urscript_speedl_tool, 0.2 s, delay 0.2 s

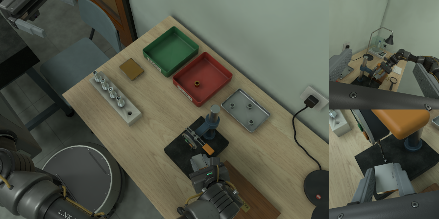R 61 927 224, -26 65 72, 94 0 34, 34. L -298 507 487, 89 7 -45, -44 -9 -89, 110. Camera 1063, -6 91 41, 100 6 0

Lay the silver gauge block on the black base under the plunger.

speedl(in_tool([0.013, -0.002, 0.095, 0.00, 0.00, 0.00]), a=5) # right
rq_move(196) # right
speedl(in_tool([0.000, 0.000, 0.000, 0.00, 0.00, 0.00]), a=5) # left
rq_move(0) # left
